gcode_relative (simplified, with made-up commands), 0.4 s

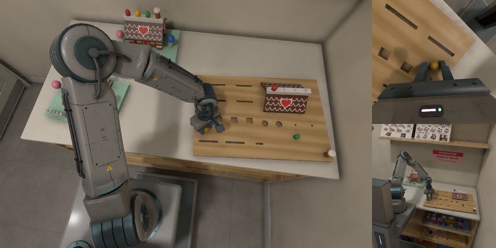R 408 -196 33, -13 -12 -98, -71 71 0, 33. Base. Camera 144 -149 797, 34 5 -94, 13 -99 0

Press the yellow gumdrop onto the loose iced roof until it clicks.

G91 G1 X-0.4 Y0.0 Z-0.8 A0.0 B0.0 C0.0 S0.4
